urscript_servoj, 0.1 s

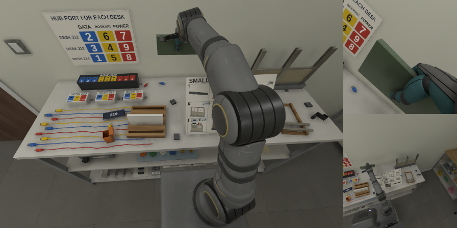R joints -21 13 -12 81 -8 36 18, 606 90 363, 26 4 -96, 96 -5 26, 8, tips 13 29 105, 18 49 106, 3 50 105. Torso joints 581. Base. Camera 13 155 694, 59 -4 -81, -6 -100 0
servoj([-0.3631, 0.2219, -0.2151, 1.4085, -0.1481, 0.6212, 0.3179])
rq_move(230)
set_thumb([0.013, 0.029, 0.105])
set_index([0.018, 0.049, 0.106])
set_middle([0.003, 0.050, 0.105])
set_torso([0.581])
set_base([0.000, 0.000, 0.0000])

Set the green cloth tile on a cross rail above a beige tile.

servoj([-0.3615, 0.2217, -0.2150, 1.4085, -0.1461, 0.6211, 0.3157])
rq_move(255)
set_thumb([0.014, 0.038, 0.101])
set_index([0.017, 0.041, 0.104])
set_middle([0.004, 0.049, 0.104])
set_base([0.000, -0.002, -0.0001])
